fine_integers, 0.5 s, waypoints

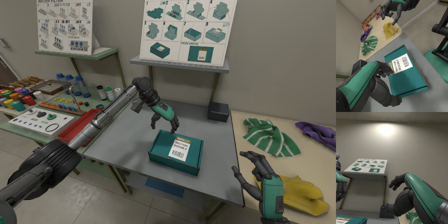R 316 -212 184, 91 35 -24, 36 -33 87, 45, tips 15 17 124, 24 77 126, 6 77 125, -10 40 66, -21 39 60. L 472 55 153, 2 14 -99, 9 99 14, 70, tips 15 -5 124, 21 -89 125, 4 -90 126, -12 -90 122, -27 -90 109. Base. Head 4 38. Camera 101 5 559, 77 6 -64, 7 -100 0
31584,-21241,18366,16026,14643,15806,4451,1480,1714,12434,2394,7657,12551,646,7673,12538,-960,4049,6584,-2146,3907,5970,47203,5527,15290,1416,31142,2241,6969,1476,-480,12418,2100,-8920,12503,408,-8979,12587,-1205,-9047,12181,-2689,-8969,10899,0,0,0,709,6557

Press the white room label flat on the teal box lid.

31583,-21159,18380,16024,14646,15793,4464,1489,1697,12435,2391,7664,12549,641,7652,12531,-976,4030,6512,-2073,3906,5938,45531,17988,18625,1422,31191,2265,6976,1479,-460,12416,2099,-8937,12502,399,-9006,12505,-1208,-9027,12182,-2719,-9129,10839,-8,0,-2,713,6555
